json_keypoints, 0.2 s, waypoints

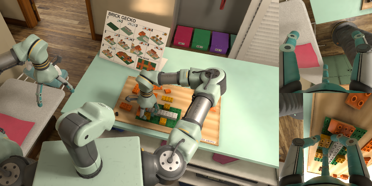R 433 -204 47, -8 -5 -100, 83 -56 -4, 32, tips 0 -23 146, 22 12 146, -21 12 146. L 451 219 234, 0 0 -100, 0 -100 0, 142, tips 0 82 147, 71 -41 147, -71 -41 147. Base. Camera -209 -106 970, 65 -6 -76, -7 -100 2
{"right": {"points": [442.3, -198.3, 166.2, 411.5, -189.7, 47.6, 454.6, -219.0, 45.8], "thumb": [0.0, -23.4, 145.9], "index": [21.6, 12.1, 146.0], "middle": [-21.0, 11.8, 145.8]}, "left": {"points": [451.0, 218.4, 354.5, 450.8, 137.5, 234.4, 450.7, 299.6, 234.6], "thumb": [0.0, 82.0, 146.6], "index": [71.1, -41.0, 146.5], "middle": [-71.1, -41.0, 146.5]}, "base": [0.0, 0.0, 0.000]}

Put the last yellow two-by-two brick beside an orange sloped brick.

{"right": {"points": [442.2, -203.4, 155.3, 413.7, -197.0, 37.4, 444.7, -217.8, 34.7], "thumb": [0.0, -10.9, 140.7], "index": [4.4, 2.0, 137.8], "middle": [-4.2, 2.8, 137.7]}, "left": {"points": [450.6, 218.8, 354.6, 450.5, 137.9, 234.5, 450.4, 300.0, 234.7]}, "base": [0.5, 0.1, 0.000]}
